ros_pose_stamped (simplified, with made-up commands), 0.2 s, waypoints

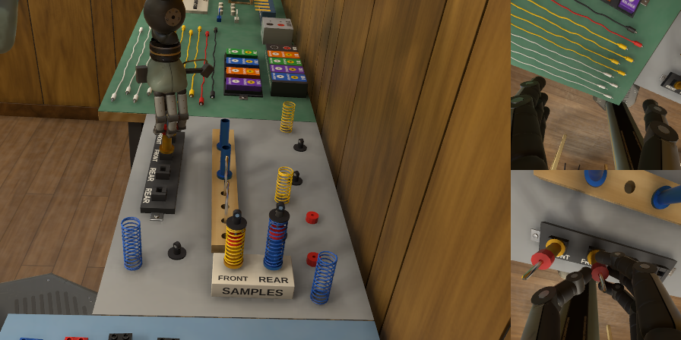R 378 -110 910, -1 -4 -100, 4 -100 4, 18, tips 0 -13 143, 23 8 144, 0 22 148, -23 9 144. L 445 276 1079, 0 0 -100, 0 -100 0, 126, tips 0 76 145, 23 -74 147, 0 -74 147, -23 -74 147. Base. Camera 153 -1054 1451, 35 76 -55, 93 -37 8
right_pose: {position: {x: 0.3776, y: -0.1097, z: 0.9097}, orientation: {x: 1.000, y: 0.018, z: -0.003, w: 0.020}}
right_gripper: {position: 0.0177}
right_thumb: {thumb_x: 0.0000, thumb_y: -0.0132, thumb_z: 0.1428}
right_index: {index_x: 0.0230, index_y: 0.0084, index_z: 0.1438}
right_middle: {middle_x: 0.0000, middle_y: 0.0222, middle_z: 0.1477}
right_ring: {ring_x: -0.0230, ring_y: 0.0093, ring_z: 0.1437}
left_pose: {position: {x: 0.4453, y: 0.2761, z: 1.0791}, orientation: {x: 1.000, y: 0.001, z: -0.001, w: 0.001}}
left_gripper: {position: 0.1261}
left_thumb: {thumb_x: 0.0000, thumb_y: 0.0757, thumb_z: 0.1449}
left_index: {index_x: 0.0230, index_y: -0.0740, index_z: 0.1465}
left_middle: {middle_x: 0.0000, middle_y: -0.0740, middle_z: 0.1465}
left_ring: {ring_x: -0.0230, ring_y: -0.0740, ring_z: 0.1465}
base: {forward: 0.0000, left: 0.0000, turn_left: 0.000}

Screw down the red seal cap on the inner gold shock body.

right_pose: {position: {x: 0.3788, y: -0.1107, z: 0.9090}, orientation: {x: 0.973, y: -0.230, z: -0.008, w: 0.019}}
right_gripper: {position: 0.0028}
right_thumb: {thumb_x: 0.0000, thumb_y: -0.0034, thumb_z: 0.1389}
right_index: {index_x: 0.0230, index_y: 0.0072, index_z: 0.1438}
right_middle: {middle_x: 0.0000, middle_y: 0.0033, middle_z: 0.1417}
right_ring: {ring_x: -0.0230, ring_y: 0.0083, ring_z: 0.1437}
left_pose: {position: {x: 0.4455, y: 0.2761, z: 1.0790}, orientation: {x: 1.000, y: 0.001, z: -0.001, w: 0.001}}
base: {forward: 0.0000, left: 0.0001, turn_left: 0.000}
